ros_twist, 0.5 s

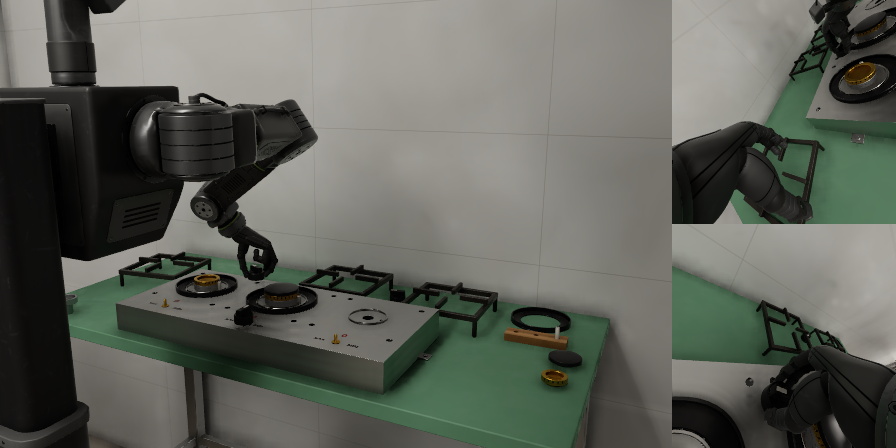R 521 30 98, 0 -1 -100, 75 -66 0, 29, tips 13 16 104, 20 58 105, 5 58 105, -9 36 47, -18 35 42. L 493 373 152, 0 0 -100, -83 56 0, 68, tips 13 1 105, 20 -79 105, 5 -79 105, -8 -34 55, -18 -33 50. Base. Camera -585 -784 521, 85 47 -22, 48 -88 -1

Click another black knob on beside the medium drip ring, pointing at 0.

right_twist: {linear: {x: 0.000, y: 0.000, z: -0.014}, angular: {x: 0.00, y: 0.00, z: 0.00}}
right_gripper: {position: 0.014}
right_thumb: {thumb_x: 0.000, thumb_y: 0.000, thumb_z: 0.000}
right_index: {index_x: 0.000, index_y: 0.000, index_z: 0.000}
right_middle: {middle_x: 0.000, middle_y: 0.000, middle_z: 0.000}
right_ring: {ring_x: 0.000, ring_y: 0.000, ring_z: 0.000}
right_little: {little_x: 0.000, little_y: 0.000, little_z: 0.000}
left_twist: {linear: {x: 0.000, y: 0.000, z: 0.000}, angular: {x: 0.00, y: 0.00, z: 0.00}}
left_gripper: {position: 0.068}
left_thumb: {thumb_x: 0.000, thumb_y: 0.000, thumb_z: 0.000}
left_index: {index_x: 0.000, index_y: 0.000, index_z: 0.000}
left_middle: {middle_x: 0.000, middle_y: 0.000, middle_z: 0.000}
left_ring: {ring_x: 0.000, ring_y: 0.000, ring_z: 0.000}
left_little: {little_x: 0.000, little_y: 0.000, little_z: 0.000}
cmd_vel: {linear: {x: 0.000, y: 0.000}, angular: {z: 0.000}}
